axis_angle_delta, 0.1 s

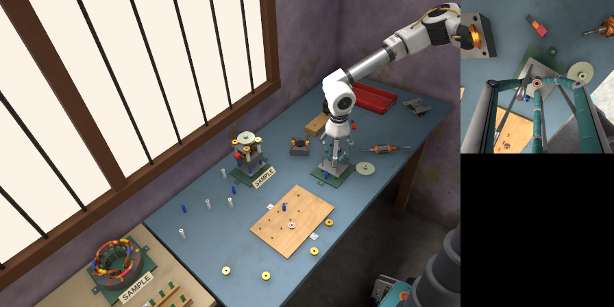R 497 -118 58, 0 1 -100, -100 -2 0, 25, tips 0 -19 199, 16 9 199, -18 10 199. Base. Camera 5 688 1004, 61 -42 -68, -67 -73 -15

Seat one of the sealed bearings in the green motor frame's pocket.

position: 0.0 0.1 0.5; rotation: -0.96 -0.25 0.13 0.5; gripper: 2.6; thumb: 0.0 0.0 0.0; index: 0.0 0.0 0.0; middle: 0.0 0.0 0.0
